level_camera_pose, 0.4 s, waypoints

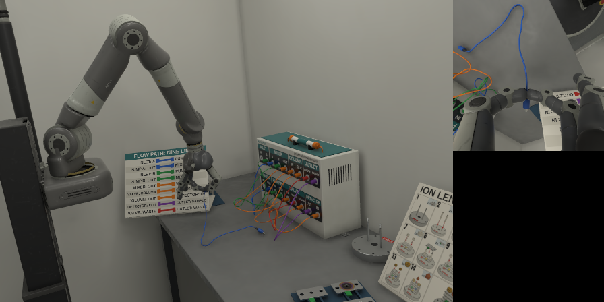R -144 538 1534, 6 99 14, -95 2 30, 0, tips 0 -14 158, 30 95 176, 0 6 160, -30 95 176. Base. Camera 689, -3 25 97, 99 11 0
R464634634506599514405502530000t500500500i500500500m500500500r500500500 B500500500

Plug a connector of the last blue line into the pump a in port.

R463623637512599510412506548001t500508496m500488493
